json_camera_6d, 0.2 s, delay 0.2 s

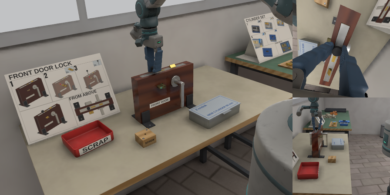R 25 -123 1093, 8 89 44, -58 -32 75, 23. Camera 1379, -7 -89 -44
{"arm": {"position": [0.025, -0.123, 1.093], "rotation": [-0.813, 0.313, -0.492, -0.578, -0.320, 0.751], "gripper": 0.023}}

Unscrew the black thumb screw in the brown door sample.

{"arm": {"position": [0.020, -0.120, 1.083], "rotation": [0.059, 0.439, -0.897, -0.996, 0.091, -0.021], "gripper": 0.000}}
